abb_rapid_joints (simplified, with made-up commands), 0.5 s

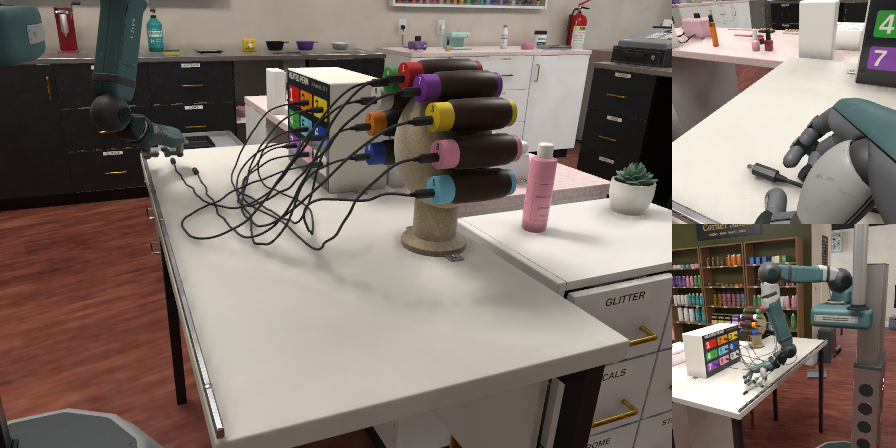R joints -45 77 122 -74 55, 353 347 26, -2 68 -73, 100 7 4, 14, tips 17 27 106, 17 67 108, 6 44 74. Torso joints 787. Camera 254 -1036 370, 34 87 -36, 93 -36 2
MoveAbsJ [-45.2,76.6,121.7,-74.1,55.2], v10, fine, tool0;
g_MoveTo 13.6;
Set_thumb [17.3,26.9,106.2];
Set_index [17.4,67.2,107.8];
Set_middle [6.3,43.8,73.9];
Set_torso [786.6];

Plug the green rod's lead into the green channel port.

MoveAbsJ [-45.6,80.0,113.0,-68.9,55.1], v100, fine, tool0;
Set_thumb [17.4,26.7,106.2];
Set_index [17.4,67.3,107.8];
Set_middle [6.3,43.9,73.9];
